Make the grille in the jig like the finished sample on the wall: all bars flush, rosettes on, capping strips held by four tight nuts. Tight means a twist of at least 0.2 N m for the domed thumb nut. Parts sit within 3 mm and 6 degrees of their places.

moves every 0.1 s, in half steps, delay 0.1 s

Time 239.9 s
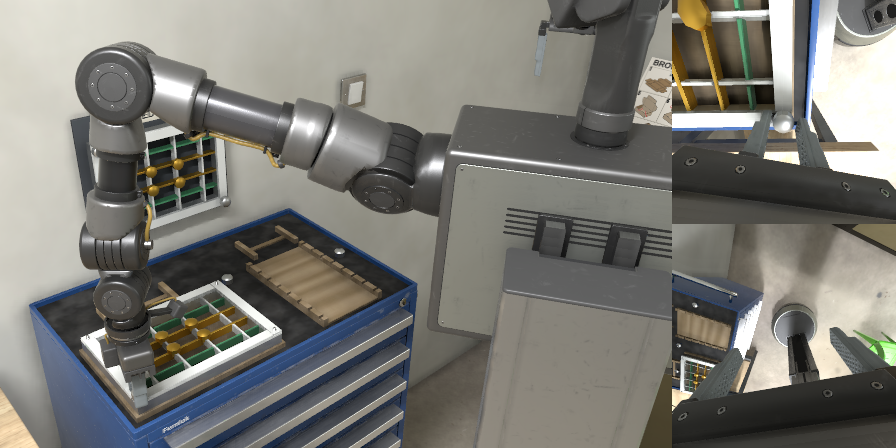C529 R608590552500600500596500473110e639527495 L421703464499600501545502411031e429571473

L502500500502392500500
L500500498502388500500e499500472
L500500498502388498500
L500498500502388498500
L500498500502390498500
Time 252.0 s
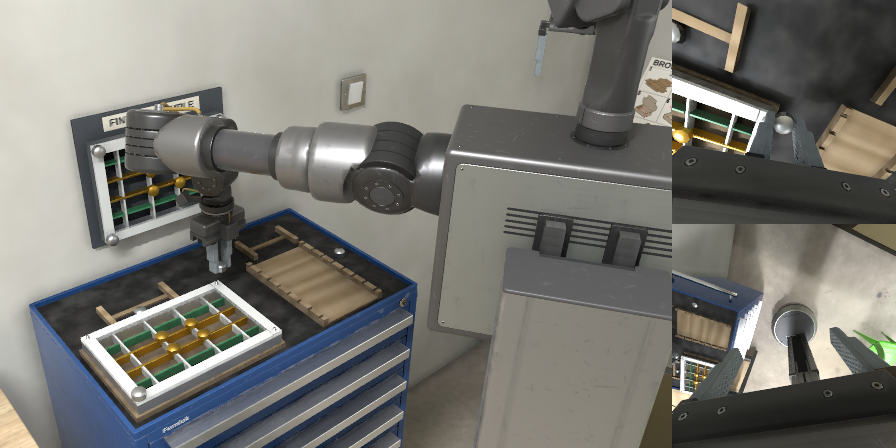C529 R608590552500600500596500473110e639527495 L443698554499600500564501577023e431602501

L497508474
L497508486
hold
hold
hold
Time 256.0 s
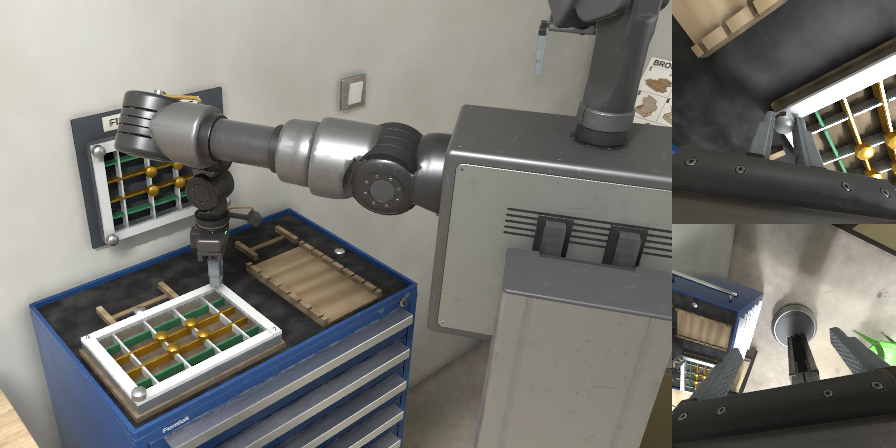C529 R608590552500600500596500473110e639527495 L442702548500600500499500400023e430597499

hold
hold
L500500500500476500500
L500500500500434500500
L500500498500398500500
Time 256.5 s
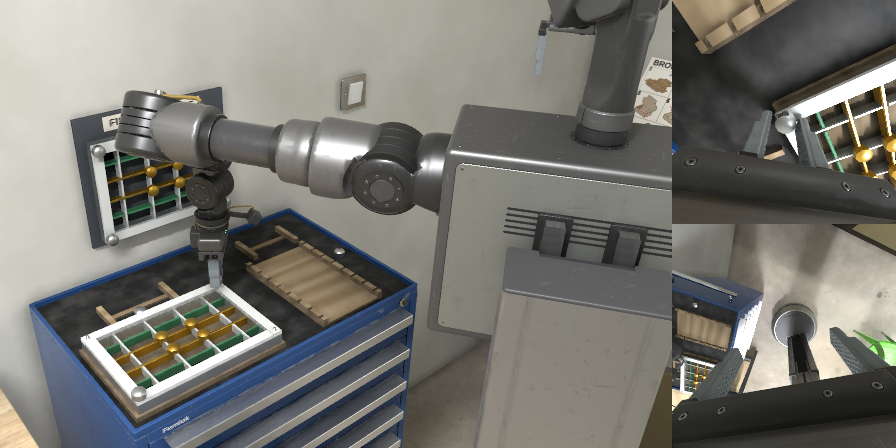C529 R608590552500600500596500473110e639527495 L442701549500600500509500400031e430597500

L502500498500384500500
L500498500500382500500
L500498500500384500500
L500500500500384500500
L502500498500382500500
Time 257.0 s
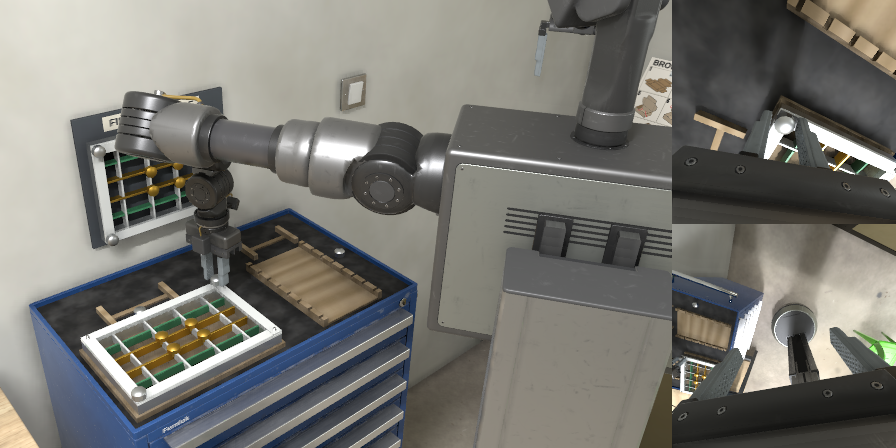C529 R608590552500600500596500473110e639527495 L442701549500600500587500451031e430598499

L500500498500382500500
L500500500500384500500
L500500500500384500500
L502500500500384500500
L500498500500382500500
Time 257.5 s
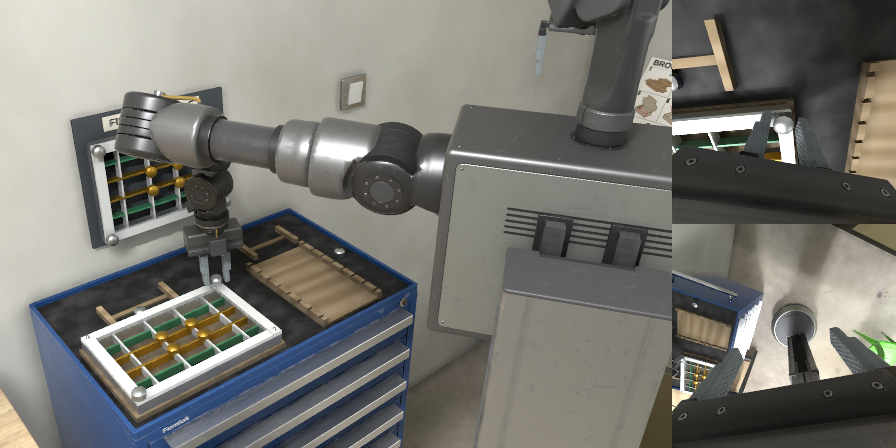C529 R608590552500600500596500473110e639527495 L442702549500600500588500547031e430598499

L500498500500382500500
L500498500500384500500
L502500500500382500500
L502500500500382500500
L502500498498382500500
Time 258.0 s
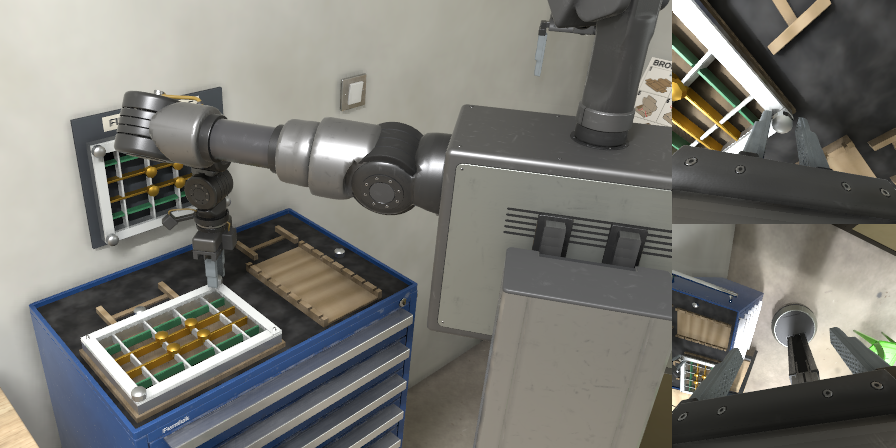C529 R608590552500600500596500473110e639527495 L442701549500600501507499600031e430597499

L500500500498384500500
L500500500500382500500
L500500500500384502500
L500498498500382500500
L500498500500384500500
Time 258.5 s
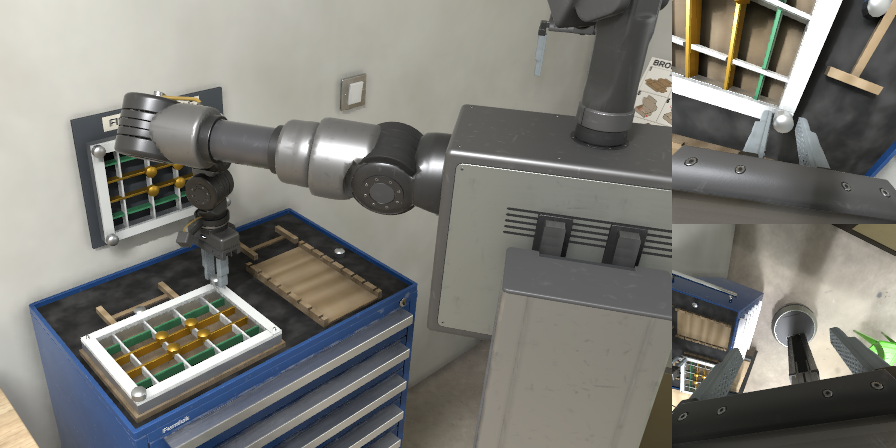C529 R608590552500600500596500473110e639527495 L442702549500600500420500560031e430598499

L500498500500382500500
L502502500500406500500
L500506498500448500500
L500508498
hold
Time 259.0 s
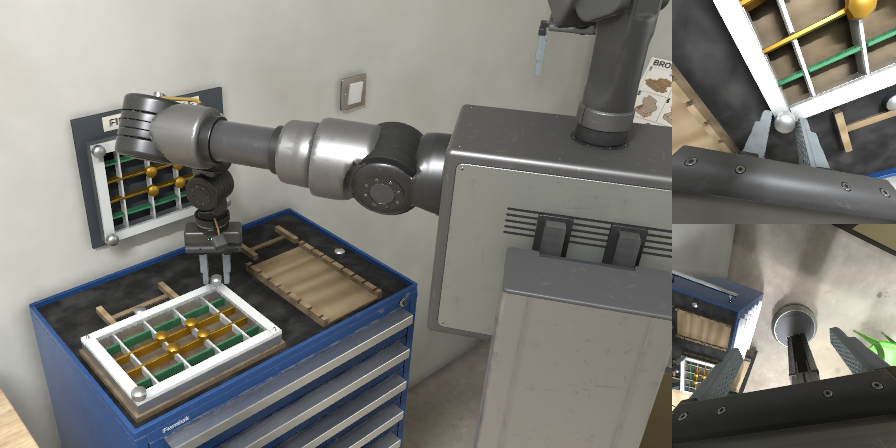C529 R608590552500600500596500473110e639527495 L442702549500600500400500492031e430598499

hold
hold
L500498500500500500469
hold
hold
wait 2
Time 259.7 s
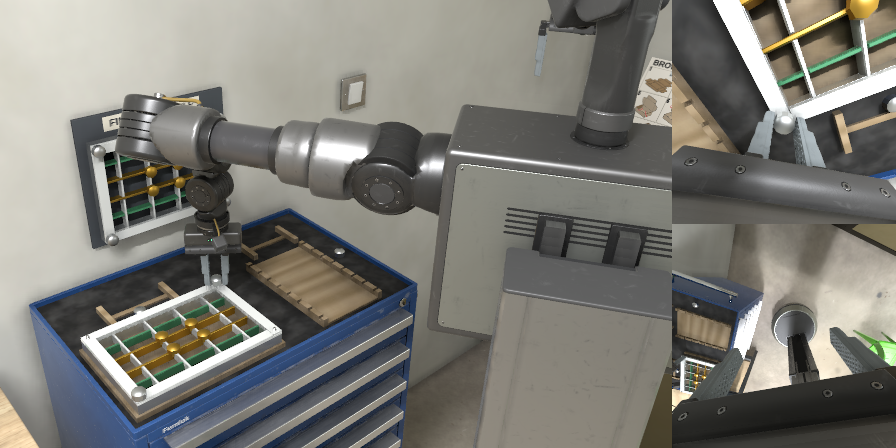C529 R608590552500600500596500473110e639527495 L442702549500600500400500492025e430599499

hold
L500500500500508500500
L500500500500546500500
L500500500500586500500
L500500500500612500500
L500500500500616500500
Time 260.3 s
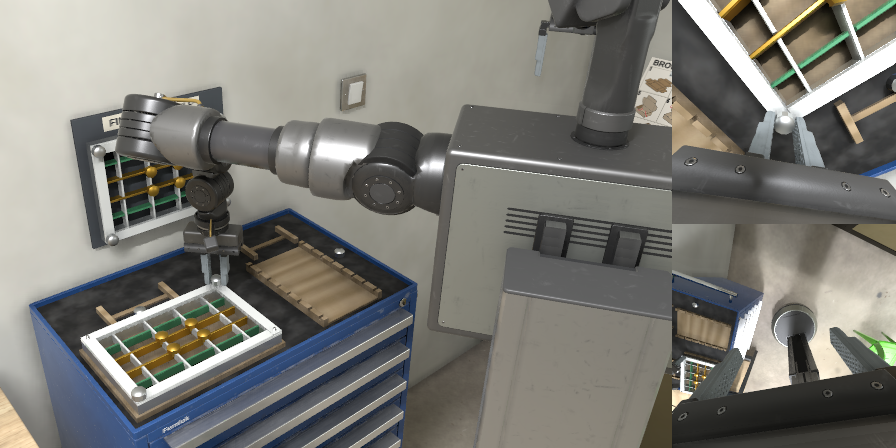C529 R608590552500600500596500473110e639527495 L442702549500600500402500520024e430599499

L500500500500618500500
L498500500500616500500
L498500500500618500500
L498500502500616500500
L498500502500616500500
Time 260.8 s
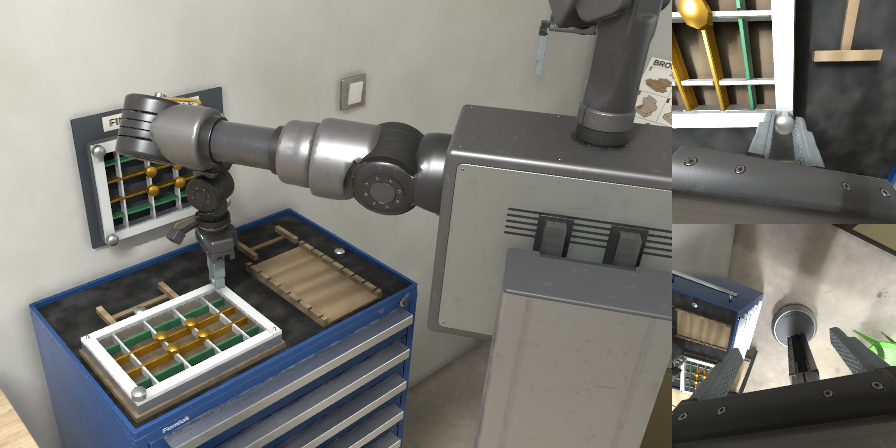C529 R608590552500600500596500473110e639527495 L442703549500600500464500593024e430599499

L498500502500616500500
L498500502500616500500
L498500504500618500500
L498500504500616500500
L498500504500616500500
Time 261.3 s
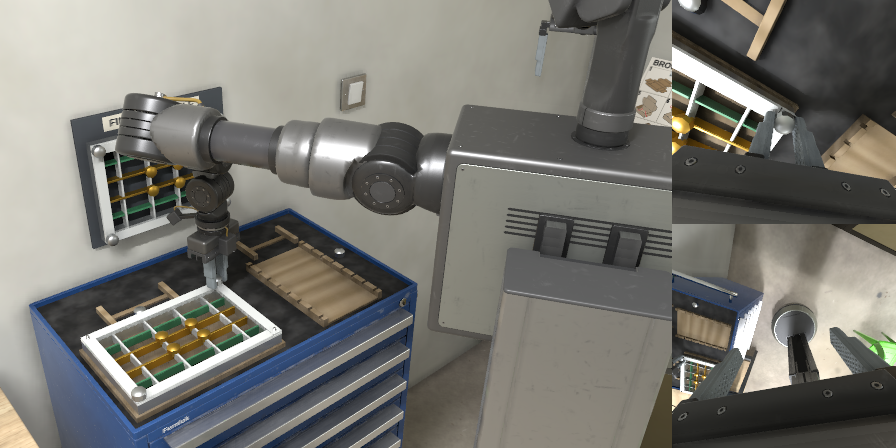C529 R608590552500600500596500473110e639527495 L442703548500600500559500581024e430598500

L498500504500618500500
L498500504500616500500
L500500504500618500500
L500500506500618498500
L500500506500618498500
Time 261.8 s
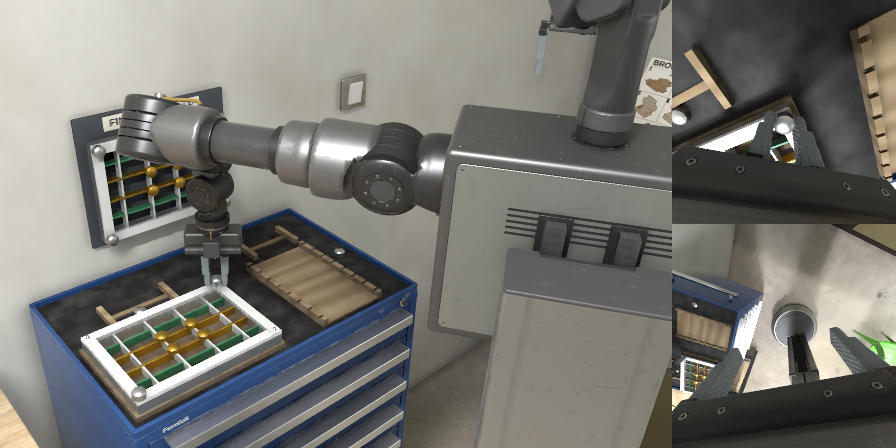C529 R608590552500600500596500473110e639527495 L442703548500600499600500494024e430599500

L502500504502616498500
L502498504502616498500
L502498504500616498500
L502498504500618498500
L504498504500608498500
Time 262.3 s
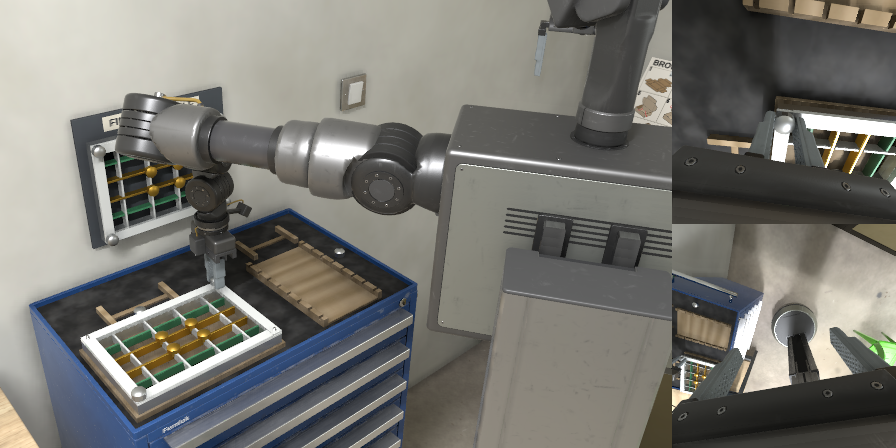C529 R608590552500600500596500473110e639527495 L441703548500600499549500413024e430598500

L504498504500574498500
hold
hold
L504498502500500500500
hold
hold
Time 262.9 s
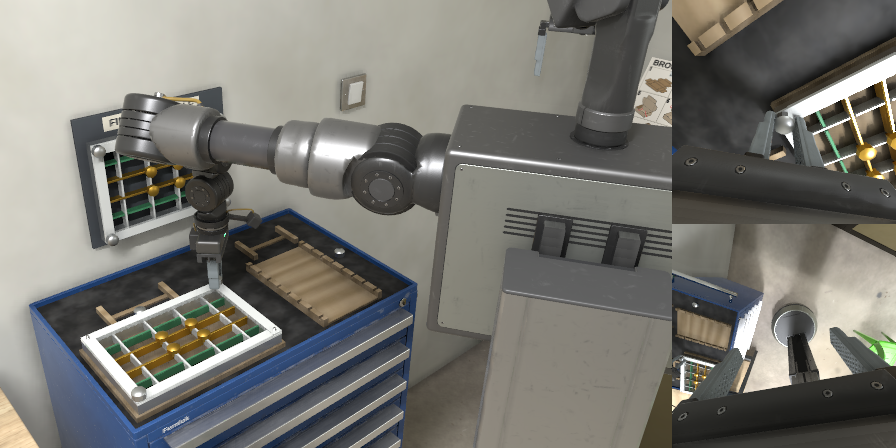C529 R608590552500600500596500473110e639527495 L441703548500600500498500400024e430598500

L502500500
hold
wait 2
L502500500500500500510
L502500500500500500507
hold
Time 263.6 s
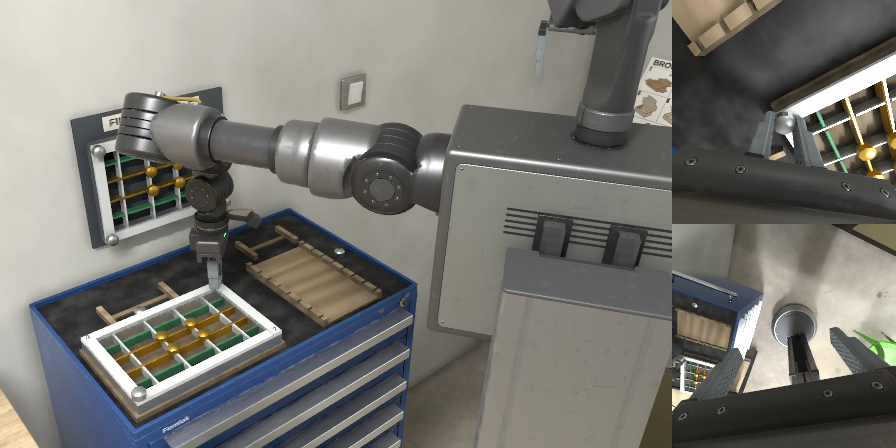C529 R608590552500600500596500473110e639527495 L441703548500600500498500400029e430598500

hold
L500498500500482500500
L502498500500442500500
L502498502500404500500
L502500500500386500500
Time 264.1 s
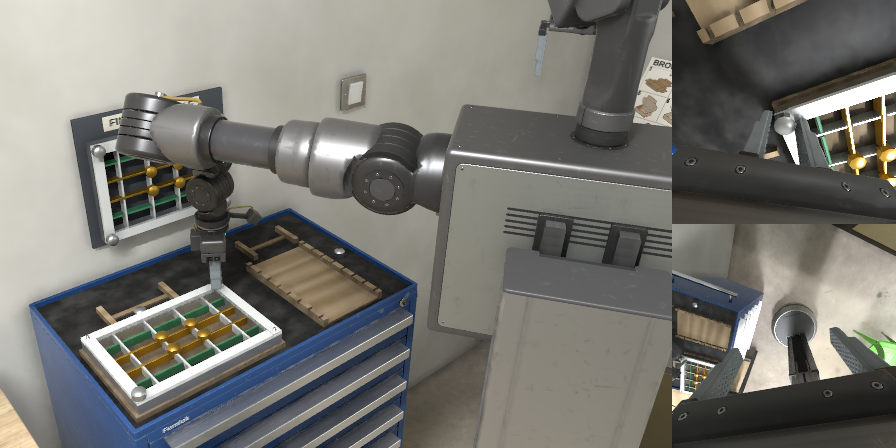C529 R608590552500600500596500473110e639527495 L442703549500600499522500403031e430598500

L500500500500384500500
L500500500500382500500
L500498500500382500500
L502498500500382502500
L502500500500384502500
